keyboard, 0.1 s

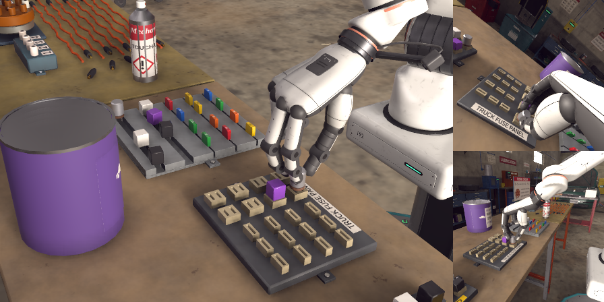R 129 479 742, -10 99 -5, -87 -11 -49, 14, tips 22 50 176, 34 84 177, 8 86 177, -14 61 79, -31 59 72. Base. Camera 532, 1 52 85, 100 -2 0

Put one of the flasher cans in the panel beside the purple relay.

> f1 x13
